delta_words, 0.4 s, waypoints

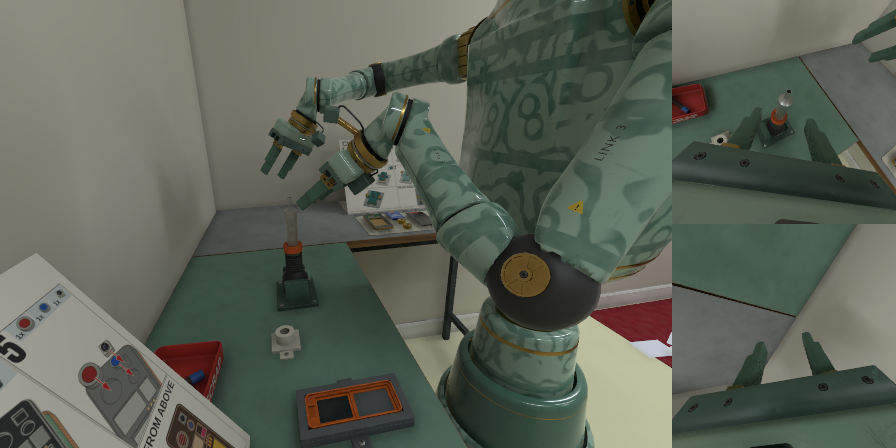R -157 138 798, -56 83 0, -52 -35 -78, 50. L -45 151 580, -70 63 34, 43 -1 90, 60. Base. Camera 374, -1 33 94, 100 2 0

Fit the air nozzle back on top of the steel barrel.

R right 0 L right 59 up 10 near 28 tipaway 0 B500500500
